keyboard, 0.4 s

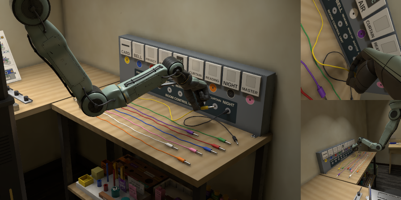R 213 733 1606, 37 91 -20, 48 0 88, 0, tips 22 46 129, 25 65 131, 8 53 79, -14 50 70. Camera 1620, 0 39 92, 100 0 0

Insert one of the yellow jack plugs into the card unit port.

> a72 r2 w77 q12 j2 middle 0 1 2 ring 0 0 2
